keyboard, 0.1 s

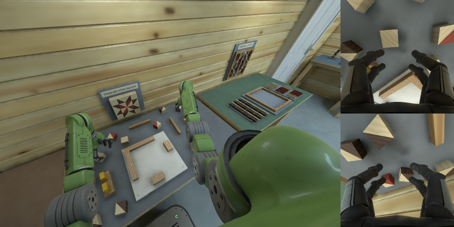R 104 623 692, 1 96 28, -100 0 4, 59, tips 18 -39 147, 18 36 147, -18 36 147, -18 -36 147. L -395 626 323, 0 100 0, 27 0 96, 59, tips 18 39 147, 18 -36 147, -18 -36 147, -18 36 147. Base. Camera 709, 0 70 71, 100 0 0

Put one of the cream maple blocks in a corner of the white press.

R> a9 f4 w15 i1 e2 x3 thumb 0 -2 -1 index 0 -1 -1 middle 0 -1 -1 ring 0 1 -1 L> a8 f2 s2 q2 x3 index 0 1 0 middle 0 1 0 ring 0 -1 0
